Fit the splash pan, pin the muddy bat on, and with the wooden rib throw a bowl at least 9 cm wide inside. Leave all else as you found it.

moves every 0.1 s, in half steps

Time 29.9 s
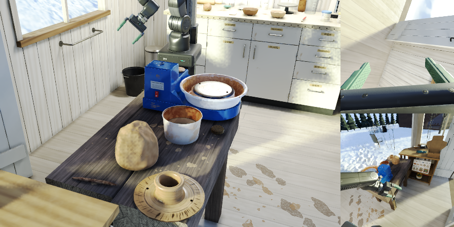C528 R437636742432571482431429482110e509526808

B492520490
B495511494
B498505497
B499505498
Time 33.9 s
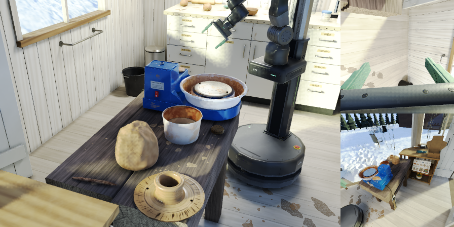C528 R561636732432571518432430519110e656526753

B507545483
B508551480
B509556478
B510561476
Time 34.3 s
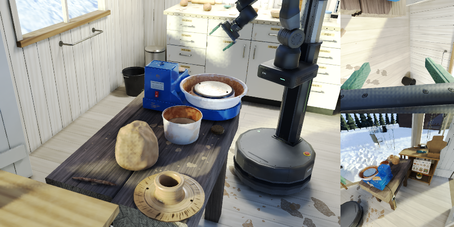C528 R571636721433571522433430523110e668526736

B511565475
B512568474
B512569474
B512569473
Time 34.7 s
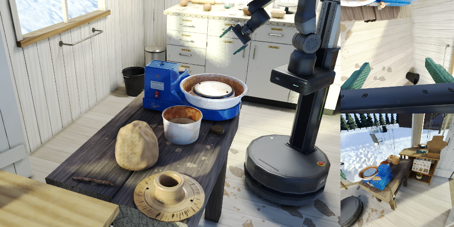C528 R584636705435571527435430528110e682526713

B511569473
B511568473
B511566475
B511562476
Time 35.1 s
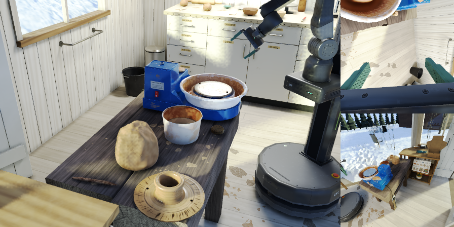C528 R597636688438571533437430533110e694526689

B510557478
B508552479
B507547482
B506540484
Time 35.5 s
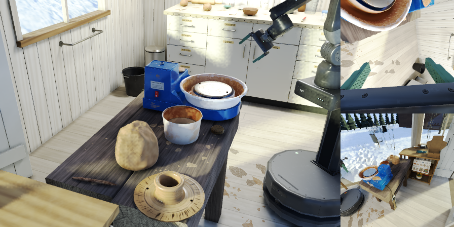C528 R605636675440571537440430537110e703526669

B505533487
B504525490
B503517494
B501508497
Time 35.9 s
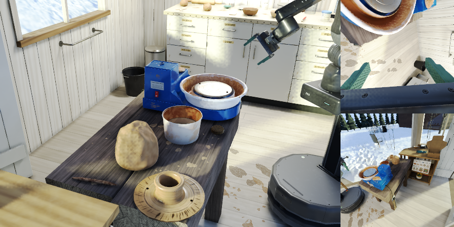C528 R609636667441571538441429539110e706526659

B502504499
B507507498
B514514496
B521522493
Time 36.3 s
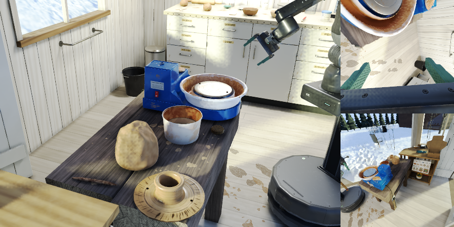C528 R608636665441571539441430540110e705526655

B527529492
B533535490
B538540488
B542544487
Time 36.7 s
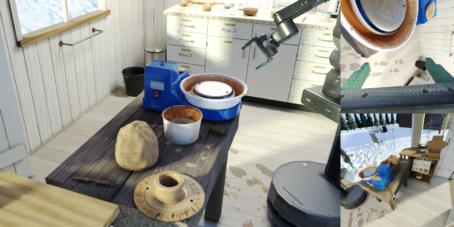C528 R602636649442571540442430541110e699526636

B544547487
B546548486
B547549485
B547549485
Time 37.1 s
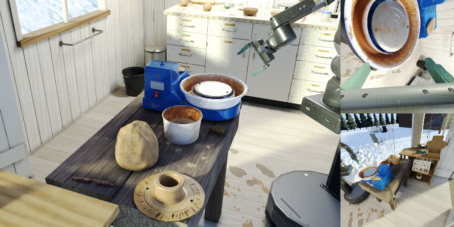C528 R593636627444571543444430544110e689526610

B546547486
B543545487
B539541488
B535537489
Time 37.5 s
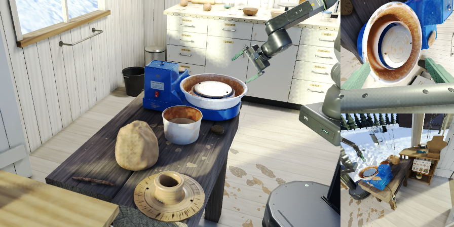C528 R583636607446571545446430546110e679526586

B530531491
B524525493
B517518495
B511511497
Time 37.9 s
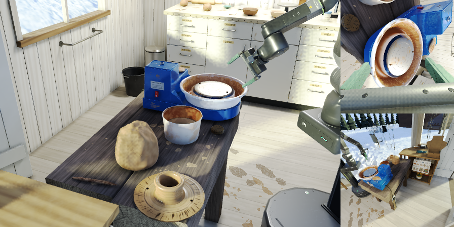C528 R577636595447571547447430547110e672526573

hold
hold
hold
hold
